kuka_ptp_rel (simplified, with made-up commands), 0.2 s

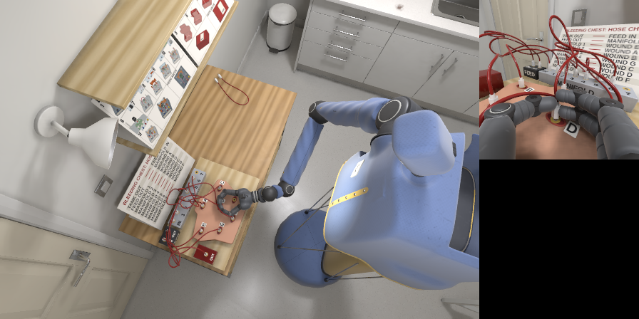R joints 28 28 -95 104 52 -24 118, 637 123 895, 85 50 -19, 51 -86 1, 0, tips 0 -15 159, 15 4 159, -15 10 162. Torso joints 916. Base. Camera 389 439 2438, 14 -35 -93, -93 -37 0

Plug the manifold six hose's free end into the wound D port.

PTP_REL {A1 -0.32, A2 -0.07, A3 -0.11, A4 -0.31, A5 0.69, A6 1.13, A7 -0.31}
GRIP(0.2)
